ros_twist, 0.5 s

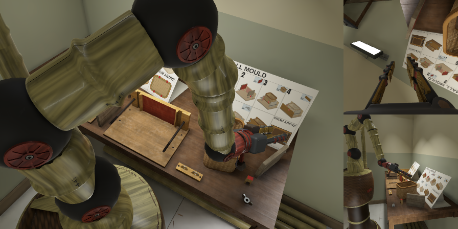R 630 15 241, 93 4 -36, -21 86 -47, 38. Base. Camera 65 -248 869, 34 57 -75, 90 -44 6

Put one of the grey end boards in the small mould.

twist: {linear: {x: 0.012, y: -0.005, z: -0.065}, angular: {x: -1.53, y: 0.05, z: 0.82}}
gripper: {position: 0.038}
cmd_vel: {linear: {x: 0.000, y: 0.000}, angular: {z: 0.000}}
